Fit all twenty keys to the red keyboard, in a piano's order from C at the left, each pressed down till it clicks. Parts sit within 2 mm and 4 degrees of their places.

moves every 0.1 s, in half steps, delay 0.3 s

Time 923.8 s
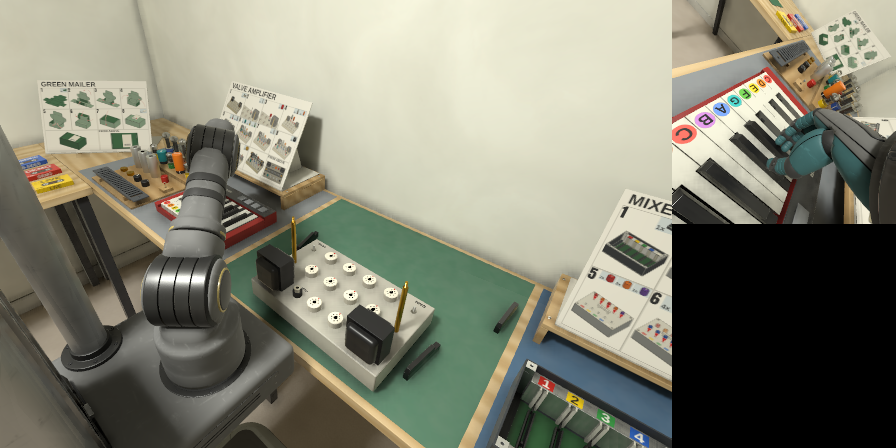C534 R411636487508600494423510563020t512523605i518556606m504556606e449563403

R680468494505504507500
R702486490506504508500
R712494486506504508500
R714498482506504508500
R711498474507504507500
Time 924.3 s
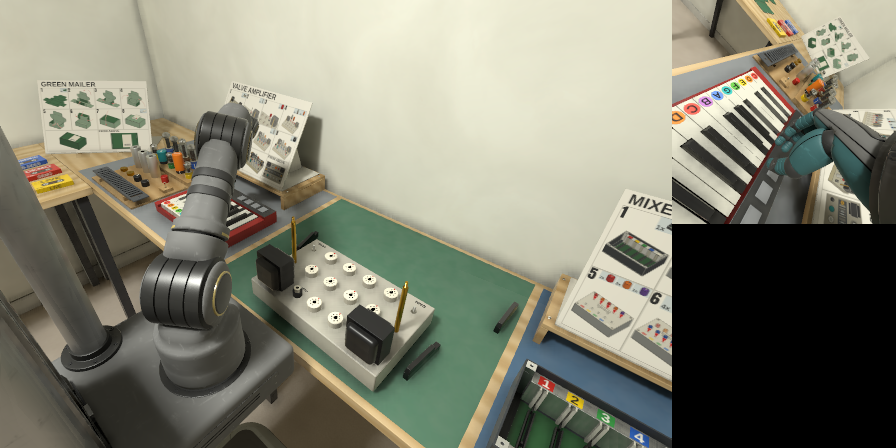C534 R429622487505600496424507564019t512523605i518555606m504555606e457555398

R704500469507504507500
R697498459509504509500
R690500452507504510500
R680500442506504508500
R671500434507504507500
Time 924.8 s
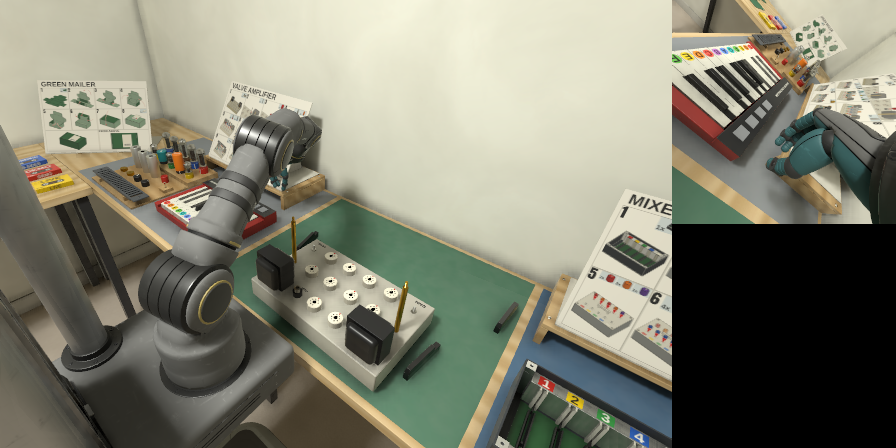C534 R465621484501600499425501566019t512523605i518555606m504555606e475556394

R660498422507504507500
R651498412507504507500
R640498400507504507500
R631500391507504507500
R619500378506504508500
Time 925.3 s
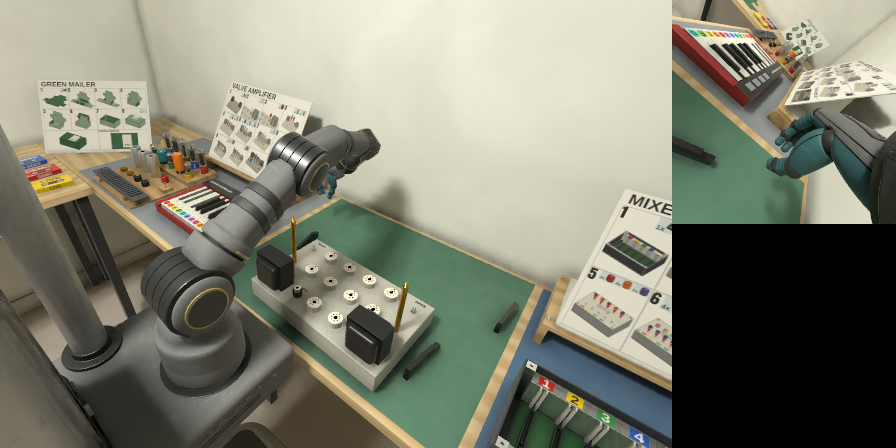C534 R503622473495600505427493568019t512523605i518555606m504555606e490561388

R609500367506504508500
R598498356506504508500
R588498345507504507500
R579498335507504507500
R569500325507504507500e518476416
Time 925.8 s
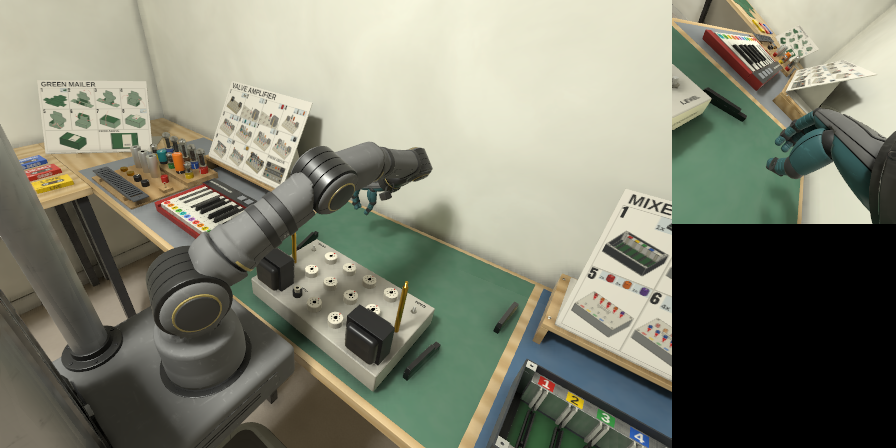C534 R526622455490599510429486570019t512523605i518555606m504555606e501562376

R560500316507502507500
R552500308509502509500
R546500300507502510500
R540498294506504508500
R533500289506504508500
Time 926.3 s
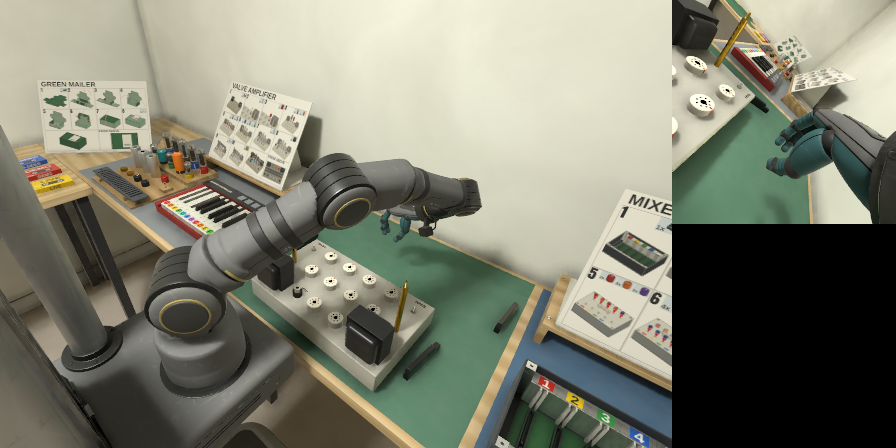C534 R543621422486598516432479571019t512523605i518555606m504555606e506558360

R528500288506504508500
R524508300506504508500
R519520324505502507500
R515554366503502505500
R507586411
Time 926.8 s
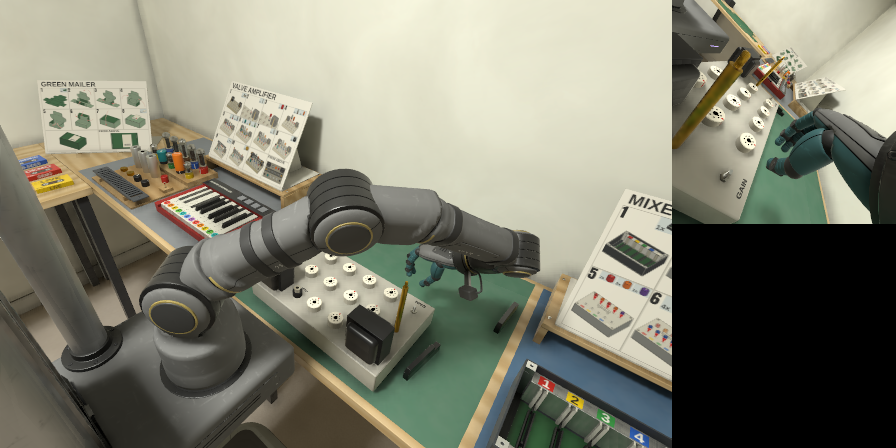C534 R551621383481596521435472571019t512523605i518555606m504555606e507557343

R504592450501500502500
R502578479
R500548493
R500524500
hold
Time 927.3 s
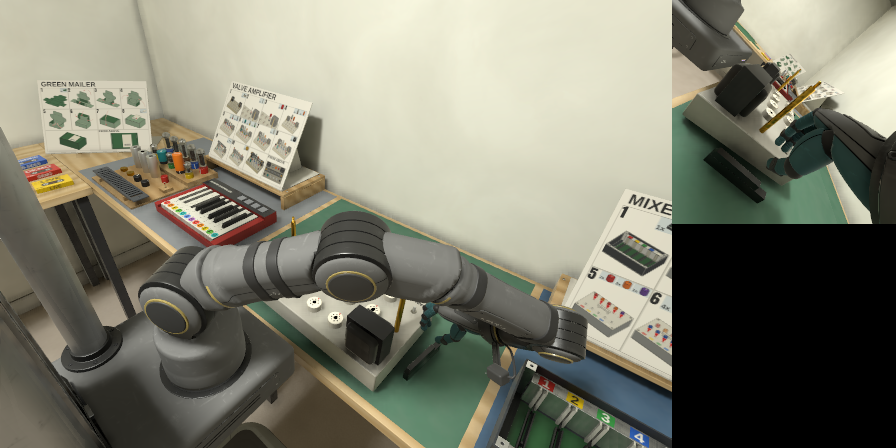C534 R553629358478595524437467571019t512523605i518555606m504555606e511566332

hold
hold
hold
hold
hold
R500500503
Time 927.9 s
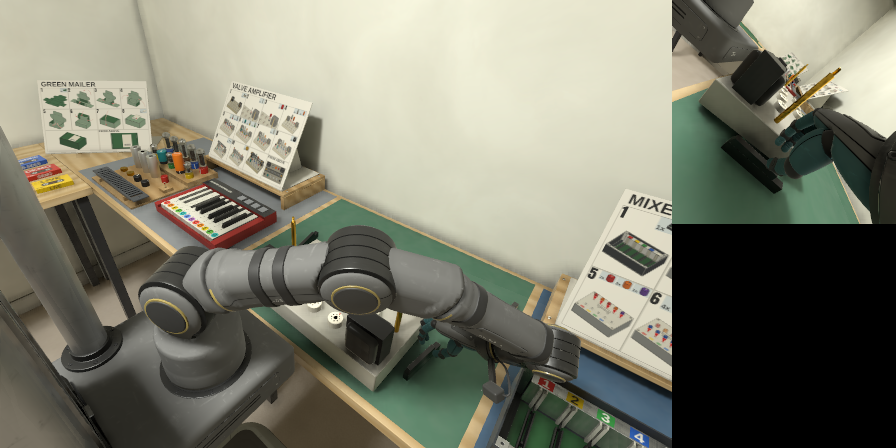C534 R554637357478595524437468571019t512523605i518555606m504555606e512569332

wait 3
R498516504
R499532506
R497546507
R498548504
R500540503
R498530501
hold
